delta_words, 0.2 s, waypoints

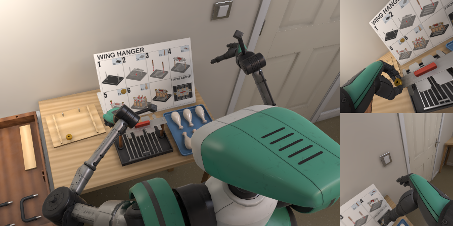R 265 826 1019, -61 64 47, 62 0 79, 96, tips 15 -12 123, 21 106 124, 4 106 125, -13 107 122, -28 104 102. L -107 1035 795, -1 100 0, 48 0 -87, 17, tips 16 -31 124, 24 -62 125, 6 -63 125, -9 -40 62, -20 -39 56. Base. Camera 1166, 6 76 65, 100 -8 0

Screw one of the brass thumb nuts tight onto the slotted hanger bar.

R away 1i500500500r500500500 L away 1 cw 30 close 14t499488496i499506499m500505498r500500497l500500498 B500500500
